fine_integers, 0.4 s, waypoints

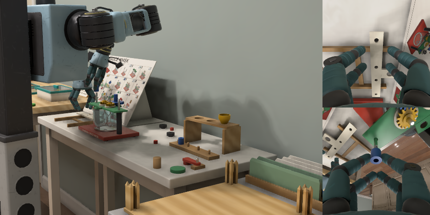R 365 194 181, -21 26 -94, -79 -62 1, 14, tips 19 -15 130, 19 15 131, -19 8 128, -19 -6 127. L 464 403 53, 0 0 -100, 98 -19 0, 38, tips 18 27 131, 19 -27 131, -19 -27 131, -19 27 131. Base. Camera -755 -1329 430, 69 70 -18, 71 -70 0
36488,19374,18063,-26629,13023,4680,1354,1866,-1503,13038,1857,1472,13087,-1857,816,12762,-1857,-604,12732,46424,40303,5348,24207,19973,42,3795,1834,2738,13101,1857,-2676,13126,-1857,-2672,13121,-1857,2717,13135,0,0,0

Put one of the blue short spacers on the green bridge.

36572,19379,16503,-26638,13028,4665,0,1866,-810,12833,1857,363,12666,-1857,696,12754,-1857,-483,12668,46463,40327,5344,24207,19971,40,3838,1833,2731,13100,1857,-2671,13117,-1857,-2681,13115,-1857,2726,13129,9,-7,-1
